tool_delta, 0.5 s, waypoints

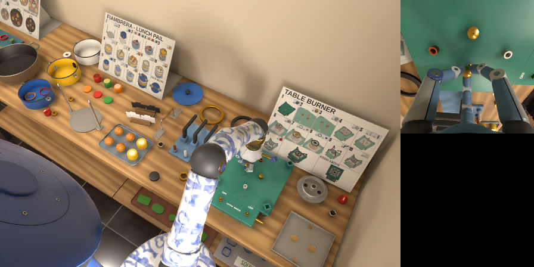R 201 1145 662, -1 100 0, -85 -1 -52, 11, tips 0 -13 145, 11 6 145, -13 7 146. Base. Camera 2079, 1 81 58, 100 -1 0

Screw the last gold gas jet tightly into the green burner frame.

R503506513501500499489t500518490i477487484m523487484 B500500500
